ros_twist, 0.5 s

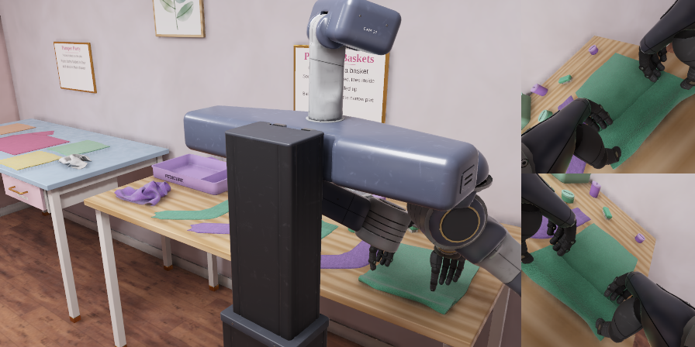R 452 -85 64, -15 5 -99, 97 18 -14, 42, tips 15 19 124, 21 76 125, 4 77 125, -12 77 122, -28 79 109. L 451 74 64, -14 -5 -99, -98 17 14, 40, tips 15 -17 125, 21 -72 125, 4 -72 126, -13 -74 122, -27 -75 109. Base. Camera -668 -458 751, 71 62 -32, 65 -76 -2

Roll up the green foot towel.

right_twist: {linear: {x: -0.002, y: 0.000, z: -0.033}, angular: {x: -0.02, y: -0.30, z: 0.01}}
right_gripper: {position: 0.023}
right_thumb: {thumb_x: 0.003, thumb_y: 0.034, thumb_z: -0.007}
right_index: {index_x: 0.000, index_y: -0.023, index_z: -0.005}
right_middle: {middle_x: 0.000, middle_y: -0.016, middle_z: -0.002}
right_ring: {ring_x: 0.000, ring_y: -0.008, ring_z: 0.000}
right_little: {little_x: 0.000, little_y: -0.009, little_z: 0.000}
left_twist: {linear: {x: -0.004, y: 0.000, z: -0.034}, angular: {x: 0.01, y: -0.28, z: 0.01}}
left_gripper: {position: 0.031}
left_thumb: {thumb_x: 0.001, thumb_y: -0.010, thumb_z: -0.001}
left_index: {index_x: 0.000, index_y: 0.004, index_z: -0.001}
left_middle: {middle_x: 0.000, middle_y: 0.002, middle_z: -0.001}
left_ring: {ring_x: 0.000, ring_y: 0.002, ring_z: 0.000}
left_little: {little_x: 0.000, little_y: 0.003, little_z: 0.000}
cmd_vel: {linear: {x: 0.000, y: 0.000}, angular: {z: 0.000}}
